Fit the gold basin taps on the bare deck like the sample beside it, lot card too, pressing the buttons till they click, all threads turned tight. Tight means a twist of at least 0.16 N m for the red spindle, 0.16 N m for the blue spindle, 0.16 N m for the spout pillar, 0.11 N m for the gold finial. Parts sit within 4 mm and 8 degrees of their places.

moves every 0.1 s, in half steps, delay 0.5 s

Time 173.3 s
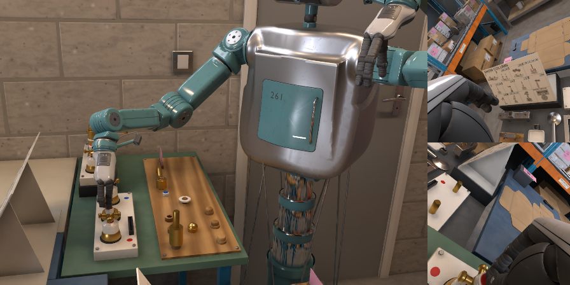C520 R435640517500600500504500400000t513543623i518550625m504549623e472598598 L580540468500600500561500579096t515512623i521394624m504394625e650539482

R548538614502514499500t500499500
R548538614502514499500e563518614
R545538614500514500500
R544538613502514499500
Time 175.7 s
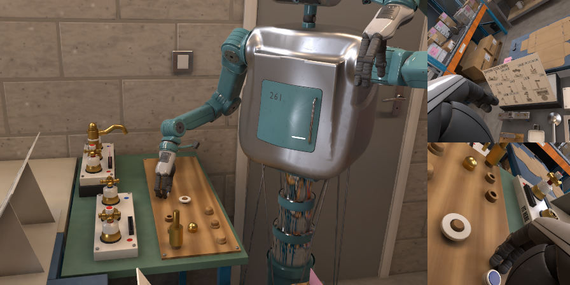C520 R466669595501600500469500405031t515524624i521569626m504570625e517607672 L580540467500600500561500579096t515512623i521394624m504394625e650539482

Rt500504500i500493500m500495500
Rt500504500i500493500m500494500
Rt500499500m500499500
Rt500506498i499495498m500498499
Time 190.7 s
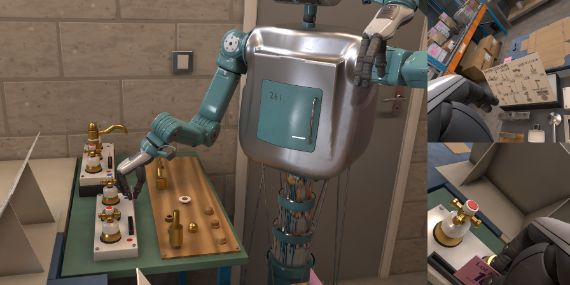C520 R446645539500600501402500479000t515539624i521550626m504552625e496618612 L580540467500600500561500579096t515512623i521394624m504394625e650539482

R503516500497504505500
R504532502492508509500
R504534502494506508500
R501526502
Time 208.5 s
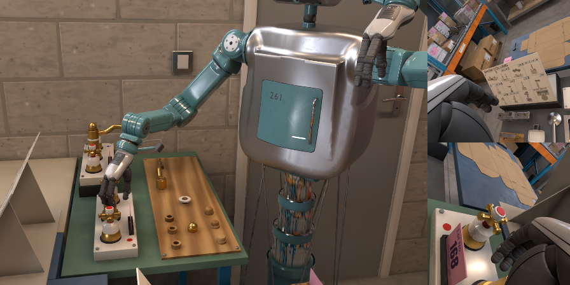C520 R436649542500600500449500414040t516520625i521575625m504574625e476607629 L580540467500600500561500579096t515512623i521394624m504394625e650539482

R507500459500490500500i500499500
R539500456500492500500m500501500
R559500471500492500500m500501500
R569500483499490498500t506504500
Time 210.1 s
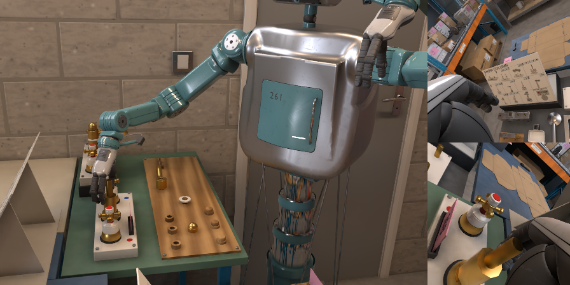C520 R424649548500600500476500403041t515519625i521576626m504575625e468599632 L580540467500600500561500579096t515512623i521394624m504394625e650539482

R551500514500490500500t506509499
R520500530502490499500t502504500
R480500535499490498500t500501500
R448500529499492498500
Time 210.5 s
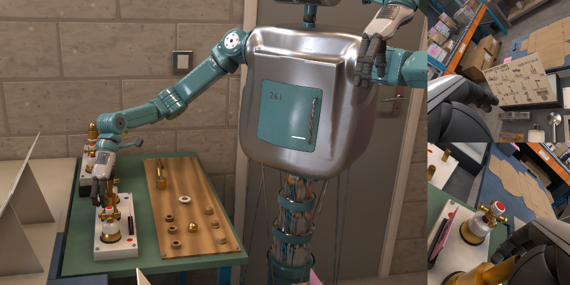C520 R428650542499600501482500402047t510513625i521574626m504574625e467599626 L579540467500600500561500579096t515512623i521394624m504394625e650539482

R434502512500492500500
R429502497503492500500t500499500m499493499
R450502482503490500500i499495499m500494499
R484500469500490500500i499495499m500499500
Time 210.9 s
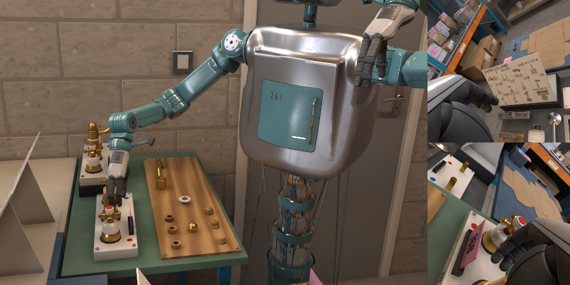C520 R437649545500600500490500400039t516520624i521574626m504574625e469600633 L580540467500600500561500579096t515512623i521394624m504394625e650539482

R525500468500490500500i500499500
R553500479501492502500
R566500497498492501500
R569500512499490498500t505505500
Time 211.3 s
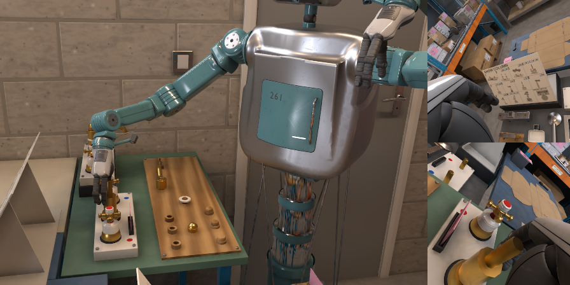C520 R424650547500600500497500400041t515520624i521576626m504575625e466597628 L580540467500600500561500579096t515512623i521394624m504394625e650539482

R545500525499490498500t505508500
R510500533500490500500t501504500
R474500528500490500500t500501500
R446500517500490500500
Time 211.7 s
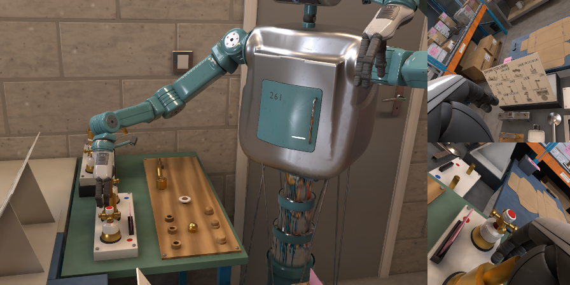C520 R429650542499600501504501400047t510513624i521574626m504574625e465597623 L579540467500600500561500579096t515512623i521394624m504394625e650539482

R432500498500492500500
R432502485502492499500
R467502483503492500500m500494498
R511502485501490502500i499495499m500499499
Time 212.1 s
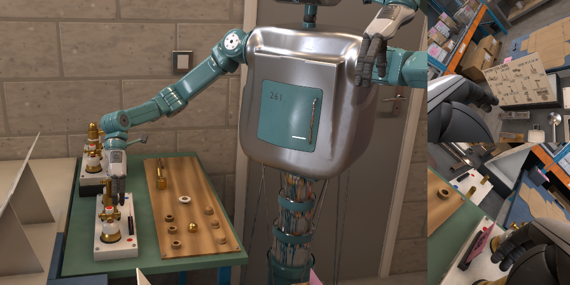C520 R436650547500600500512500401039t516520625i521574626m504574625e467599631 L580540467500600500561500579096t515512623i521394624m504394625e650539482

R533500493498490501500
R533500501500492500500i499500500
R520500504500494500500i500501501
hold
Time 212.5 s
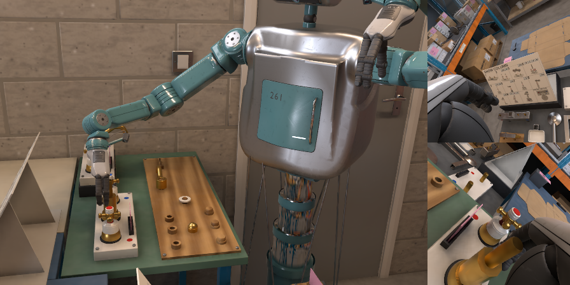C520 R424650546501600500519500402041t516520625i522577626m504575626e464595622 L580540467500600500561500579096t515512623i521394624m504394625e650539482

R500500500500500500500
hold
Rt500503500i500495500m500499501
R500500500500502500500t500505500i500492500m500496501
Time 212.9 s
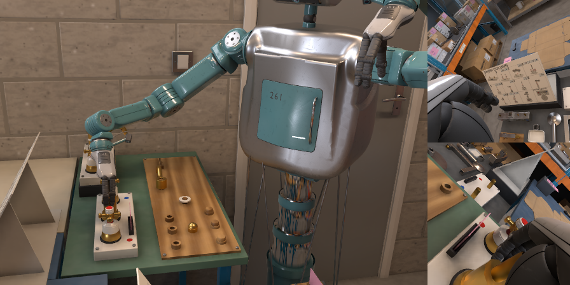C520 R430650545500600500525500403040t516520625i521574625m504574625e464596622 L580540467500600500561500579096t515512623i521394624m504394625e650539482

R499500498500504500500i500492499
R499500498500504500500t499500500i500497499m500495500
R500500500500506500500m500494499
R500500500500512500500m500494499
R498500501500522500500t501512498i500492499m500498499
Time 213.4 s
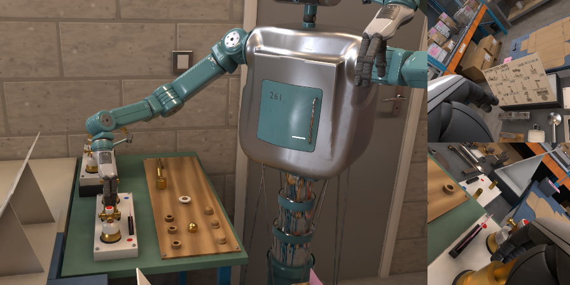C520 R430650545500600500526500403037t516521625i521572626m504574625e464596623 L580540467500600500561500579096t515512623i521394624m504394625e650539482

R498498501500530500500t502521495i499487497m500496498
R500498500500534500500t503526492i499484495m500494497
R499500498500542500500t503521495i499485496
R499498498500548500500
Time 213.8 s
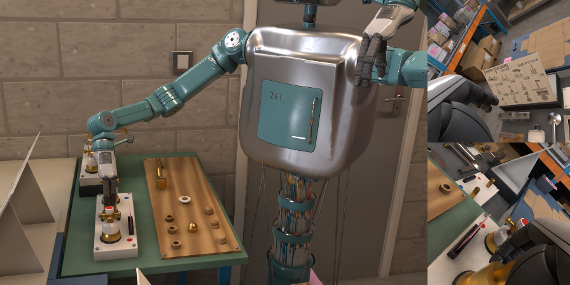C520 R430650545500600500521500402034t515520625i521569626m504569626e465596623 L580540467500600500561500579096t515512623i521394624m504394625e650539482

R499498498498552501500
R499498498498554501500t502521494
R500498500500544500500
R500498500500532500500
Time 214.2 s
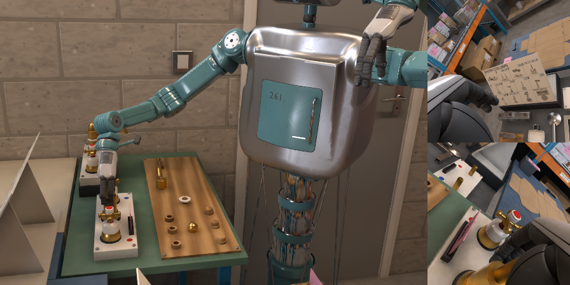C520 R430650545500600500499500400030t515523624i521568626m504569625e466598627 L580540467500600500561500579096t515512623i521394624m504394625e650539482

R499498498500518500500
R500498500500508500500t504524493i499484495m500493498
Rt505527492i499482494m500492498
Rt506529490i499480493m500491497
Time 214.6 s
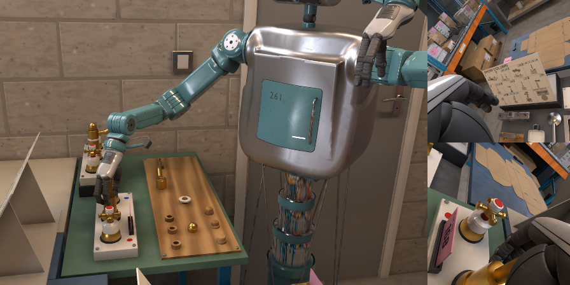C520 R430650544500600500462500407031t515523624i522568626m504569625e470601631 L580540467500600500561500579096t515512623i521394624m504394625e650539482

hold
Rm501491497
Rt506529491
R500496500
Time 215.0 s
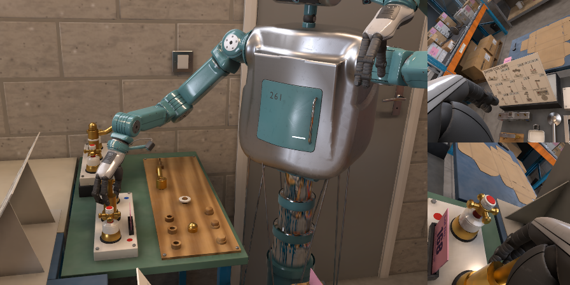C520 R430650544500600500452500412030t513523624i522568626m504569625e471603631 L579540467500600500561500579096t515512623i521394624m504394625e650539482

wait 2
R500496500500526500500
R500496500500546500500
R500496500500536500500
Rt508529490i497481493
hold
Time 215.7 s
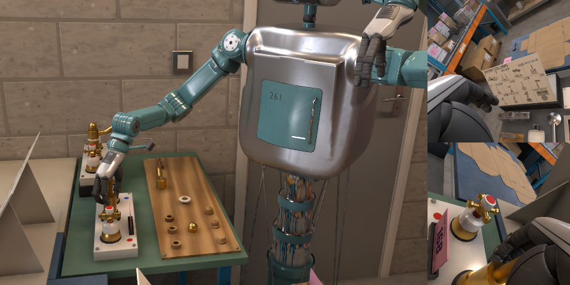C520 R430650544500600500452500412030t514523624i523567626m504569625e471603631 L579540467500600500561500579096t515512623i521394624m504394625e650539482

hold
R500496500500526500500
R500496500500548500500
R500496500500538500500t509529491
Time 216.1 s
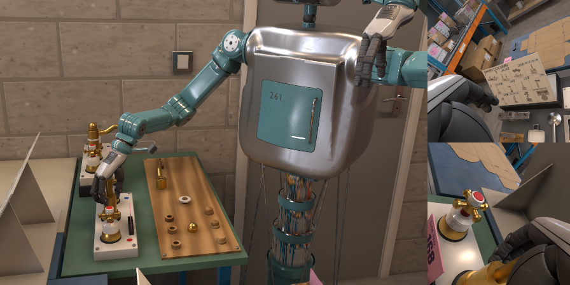C520 R430650544500600500434500425030t512523624i523567626m505569625e475606629 L580540467500600500561500579096t515512623i521394624m504394625e650539482

hold
hold
Rt511529490
R498496501500506500500
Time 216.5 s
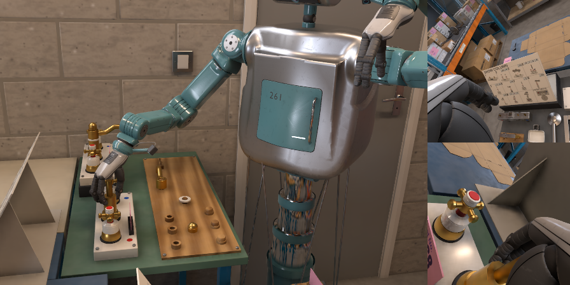C520 R430650544500600500426500433030t513524624i522568625m504569625e476607628 L579540467500600500561500579096t515512623i521394624m504394625e650539482

R498496501500526500500
R500496500500546500500
R498496501501536502500
R497498505501516502500t505526491m500489496
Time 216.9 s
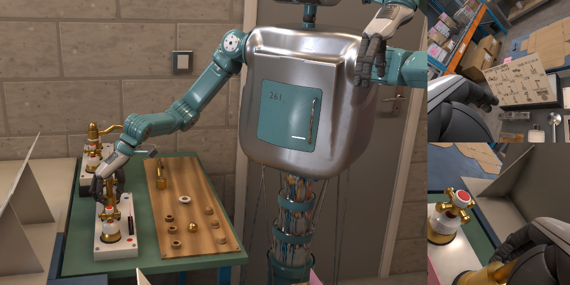C520 R430650544500600500419500442030t513523624i522568625m504569625e478609626 L579540467500600500561500579096t515512623i521394624m504394625e650539482

Rt498522493m500488496
hold
Rt496515496i499487496m500491497
R497498508503500500500t499505499i500496499m500497499
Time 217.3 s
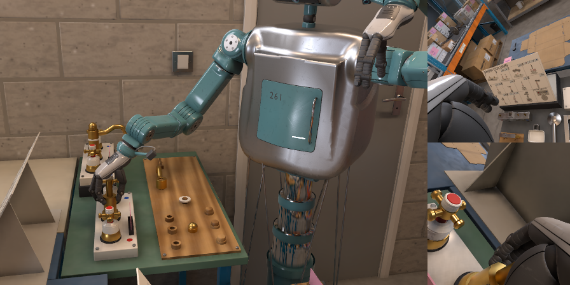C520 R430650543500600499409500459027t520527624i521566625m504570626e481611622 L580540467500600500561500579096t515512623i521394624m504394625e650539482

R498498510503496500500t500500499i500501500m500501500
R498498510501488502500t500499499i500502500m500502500
R499500508500478500500t499499500i500502500m500502500
R500502506502458499500t498499500i500501500m500502500e473482536
R501502504502440499500t497495501i500505500m500505500
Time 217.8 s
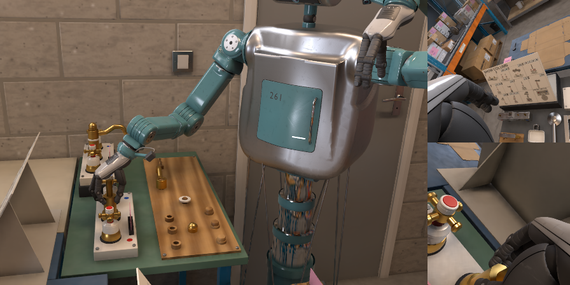C520 R430650543500600499408500461023t524529623i521565625m504570625e482611620 L580540467500600500561500579096t515512623i521394624m504394625e650539482

R501502504500432500500t492493501i500506500m500503500
R501502504500436500500t489492501
R501502502500458500500t488494500
Rt494498500
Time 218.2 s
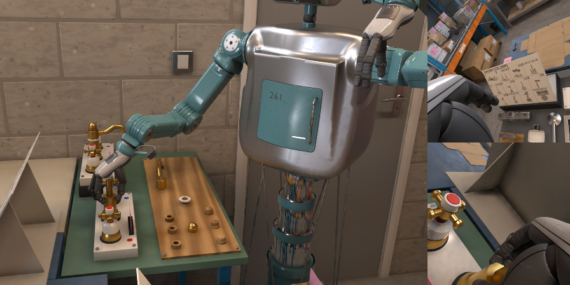C520 R430649544500600499413500451029t526526623i521569625m504572626e480611622 L580540467500600500561500579096t515512623i521394624m504394625e650539482

Rt499501500
hold
Rt502501500
hold
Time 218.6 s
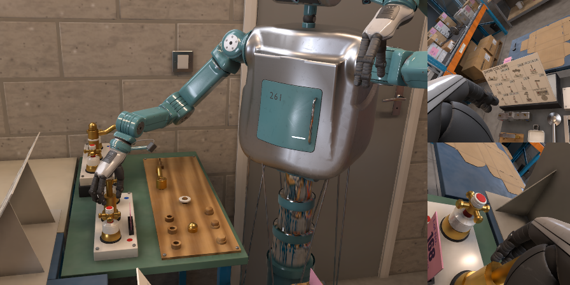C520 R429649544499600500443500418041t517519624i521575625m504575626e473605630 L579540468500600500561500579096t515512623i521394624m504394625e650539482

R501502502
hold
R500502500
hold
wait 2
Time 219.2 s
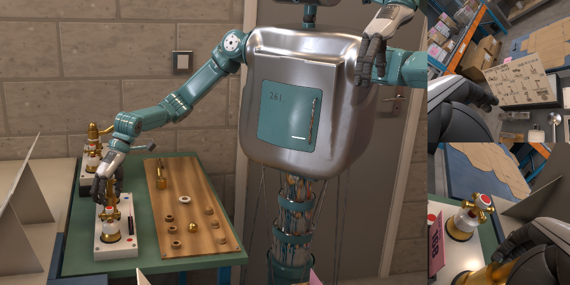C520 R430650544500600500446500416042t515519624i521575625m504575626e472604631 L580540467500600500561500579096t515512623i521394624m504394625e650539482

Rt500504500i500495500m500494500
R502500499500502500500
R502500499500504500500t500504500i500495500m500494500
R500500500500506500500t500499500i500495500m500494500
R500500500500514500500i500495500m500499499
R500500500500522500500t500504500i500498500m500498499
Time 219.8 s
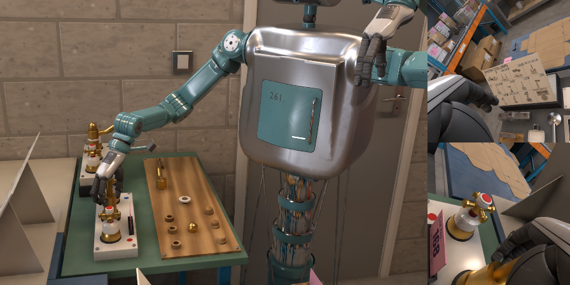C520 R430650544500600500446500416041t515519624i521575625m504575626e472604631 L580540467500600500561500579096t515512623i521394624m504394625e650539482

R500500500500526500500t501516497i499491498m501494498
R500500503502530499500t502526493i499486495m501491497
R498500501500540500500t502521495i499487496
R498500501500548500500t504522494i499486495m500489496
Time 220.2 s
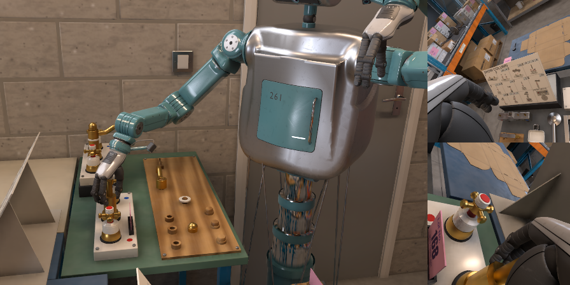C520 R430650544500600500442500418034t515520624i521569626m504569626e472604631 L580540467500600500561500579096t515512623i521394624m504394625e650539482

R498498501500544500500t507525492i499485495m500488496
R497498503501532502500t509526492i498485495
R497498505501518502500m500486495
R495498507
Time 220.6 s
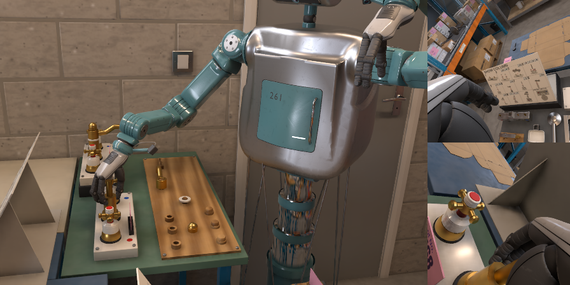C520 R430650544500600500427500432030t513523624i522567625m504570626e475607628 L580540467500600500561500579096t515512623i521394624m504394625e650539482

hold
hold
Rt504513497i499493498m500493498
R495498507503500500500t500499500i500499500m500499500
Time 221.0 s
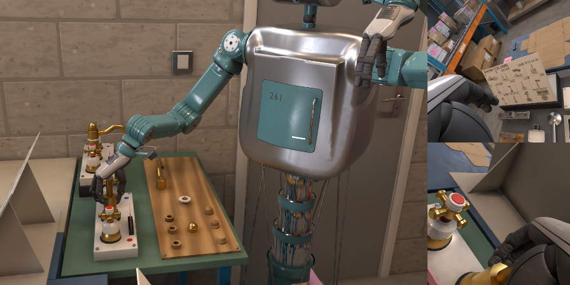C520 R430650543500600499411500453028t513525624i522565625m504571626e480610623 L580540467500600500561500579096t515512623i521394624m504394625e650539482

Ri500501500m500501500
R495498507500498500500t500499500i500502500m500501500
Rt500499500i500502500m500502500
R498494504500498500500t499498500i500501500m500503500
R498472501500502500500t500493500i499509500m500507500
R500444500500506500500t501492500i499510500m500505499
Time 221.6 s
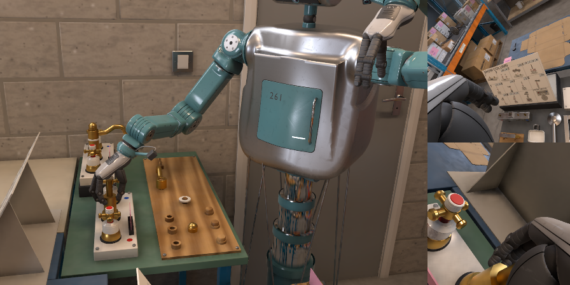C520 R430650543500600500411500454031t513523624i523566625m504572626e480611622 L580540467500600500561500579096t515512623i521394624m504394625e650539482

R502418499t502495500i498509500
R503406500500498500500i499503500
R516420513500484500500
R535444525502470499500i500499500
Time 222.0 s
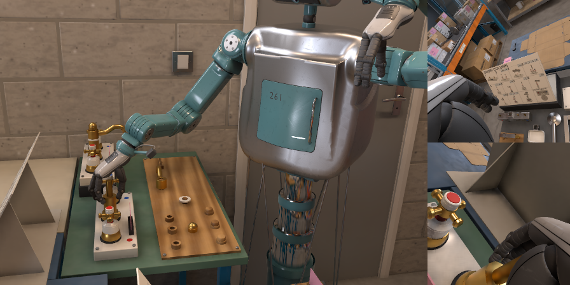C520 R430649544500600500412500453037t513521624i523570625m504574626e479610623 L579540467500600500561500579096t515512623i521394624m504394625e650539482

R554486541502454499500t500501500e494488576
R567520551500440500500
R578540560500434500500
R583548563500434500500
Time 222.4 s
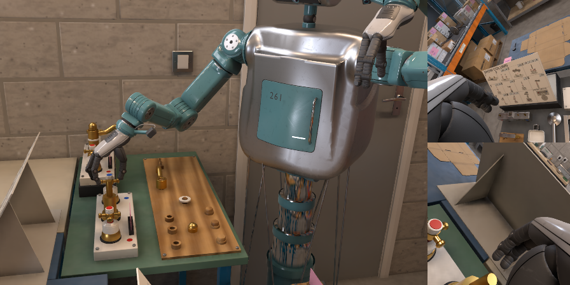C520 R430631544500600499411500453049t515515624i521579625m504578625e476608621 L580540467500600500561500579096t515512623i521394624m504394625e650539482

R587554565500438497500
R588560566500442497500
R588564566500448500500
R587568565500454500500
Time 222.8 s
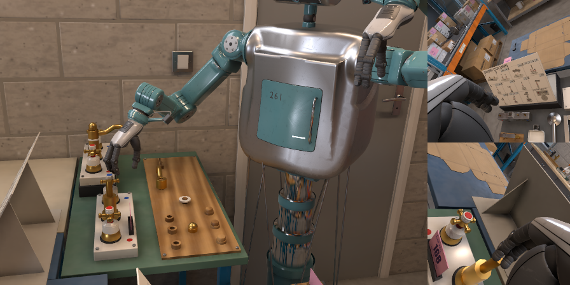C520 R442630554500600500434500425048t515515624i521579625m504579625e475605636 L580540467500600500561500579096t515512623i521394624m504394625e650539482

R584570565500462497500
R579570561500470497500
R564558548502480499500
R546542535500486500500e524496522
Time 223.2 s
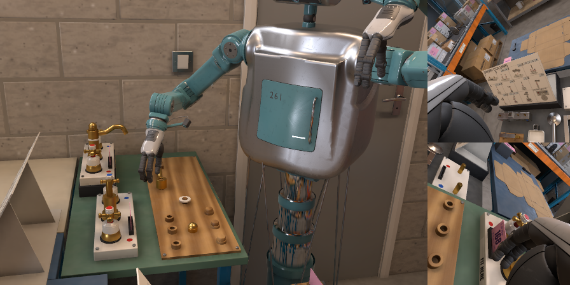C520 R461642568500600500473500404048t515515624i521579625m504579625e480599659 L580540467500600500561500579096t515512623i521394624m504394625e650539482

R524522519500492500500
R508508506
hold
hold
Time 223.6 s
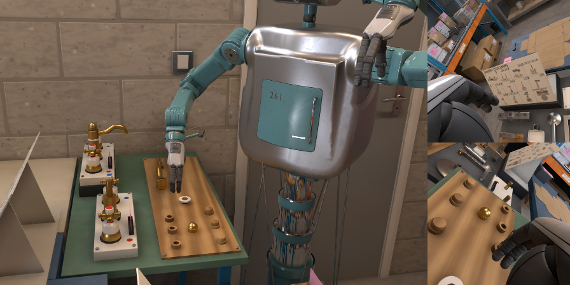C520 R478656581500600500499500400048t515515624i521579625m504579625e486591673 L580540467500600500561500579096t515512623i521394624m504394625e650539482

hold
hold
R500520500
R498538501
R498542501
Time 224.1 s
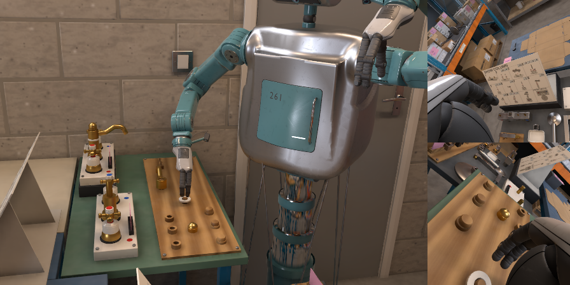C520 R483660584500600500504500400048t515515624i521579625m504579625e489591676 L580540467500600500561500579096t515512623i521394624m504394625e650539482

R499534498
R500520500
R500506500
hold
hold
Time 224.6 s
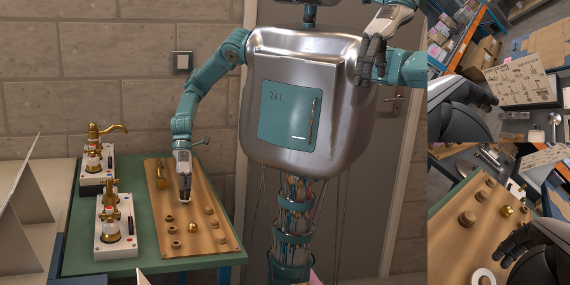C520 R483664584500600500504500400048t515515624i521579625m504579625e490593675 L580540467500600500561500579096t515512623i521394624m504394625e650539482

hold
hold
hold
R500498500
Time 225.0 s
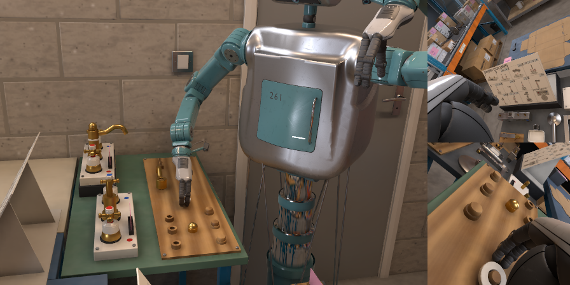C520 R483669584500600500504500400048t515515624i521579625m504579625e490595674 L580540467500600500561500579096t515512623i521394624m504394625e650539482

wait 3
Rt500505500i500495500m500495500
hold
Ri500495500m500495500
Rt500504500i500495500m500495500
Ri500495500m500495500
Rt500503500i500495500m500495500
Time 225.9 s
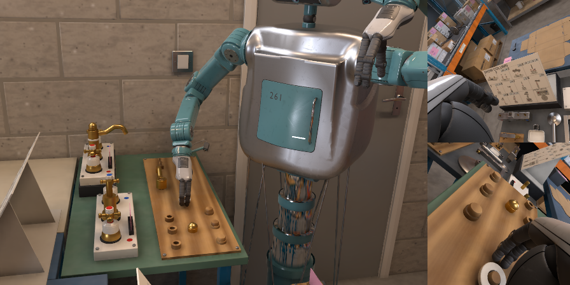C520 R483669584500600500504500400048t515516624i521578625m504578625e490594674 L580540467500600500561500579096t515512623i521394624m504394625e650539482

Rt501500500i500499500m499500500
Rt501506499i500498499m500500499
Rt501511498i500495499m500498499
Rt500514497i500493498m501496499
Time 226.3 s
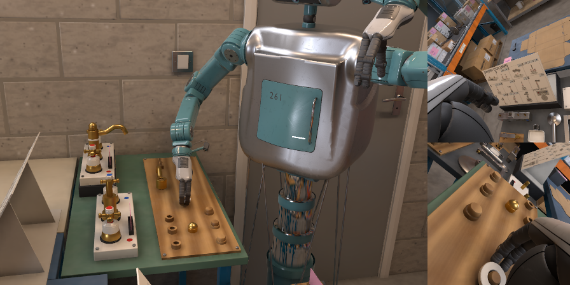C520 R483669584500600500504500400036t515521624i521572625m504572625e490594674 L580540467500600500561500579096t515512623i521394624m504394625e650539482

Rt500508499i500495499m500497500
Ri499494499m500496499
hold
Rt500508499
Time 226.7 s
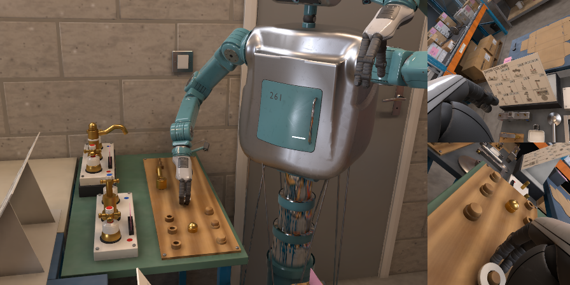C520 R483669584500600500504500400035t516521624i521570625m504571625e490594674 L580540467500600500561500579096t515512623i521394624m504394625e650539482

hold
R497484497
R493456495
R473438481
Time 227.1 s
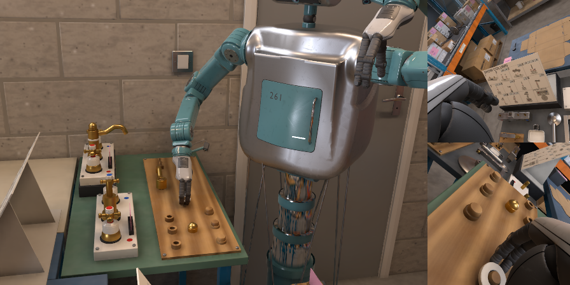C520 R483669584500600500504500400033t515522624i521570625m504571625e490594674 L580540467500600500561500579096t515512623i521394624m504394625e650539482

R441436456
R414436437
R407436432e440500439
R409436431e448506434
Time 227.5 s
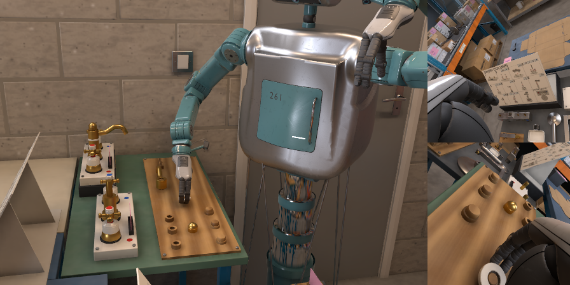C520 R482666584500600500504500400033t515522624i521570625m504570625e490594674 L580540467500600500561500579096t515512623i521394624m504394625e650539482

R410436432t500510498e453508427
R410436432t501511498i500493499
R409436431t501512497i500493498m501496499
R409436431t501513497i500492498
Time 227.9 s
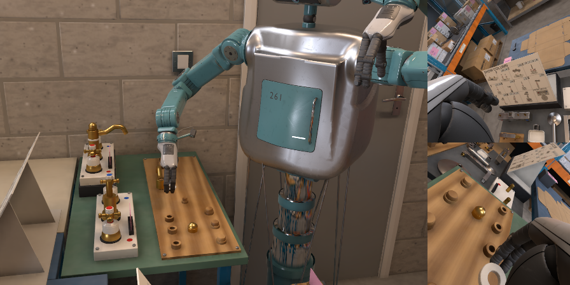C520 R469652574500600500504500400033t515522624i521570625m504570625e480591669 L579540467500600500561500579096t515512623i521394624m504394625e650539482

R409434431
R424454442m500495499
R446490459
R471510478
